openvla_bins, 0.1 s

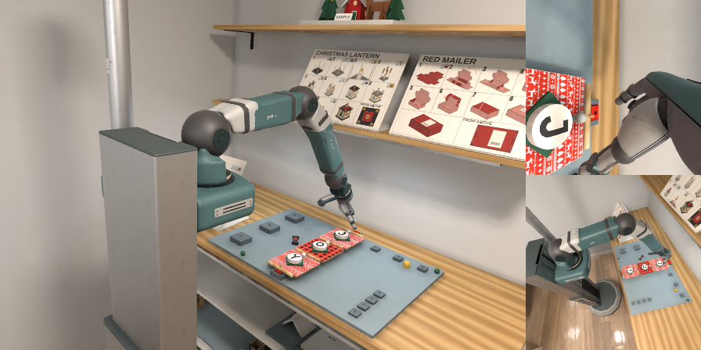R 345 179 1506, 44 89 13, 12 -20 97, 65, tips 17 -7 124, 15 102 124, 6 44 74. Base. Camera 1582, 5 -95 -30

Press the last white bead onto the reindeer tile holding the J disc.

128 128 128 128 128 128 191 128 128 128 128 128 128 128 128 128 128 128 128
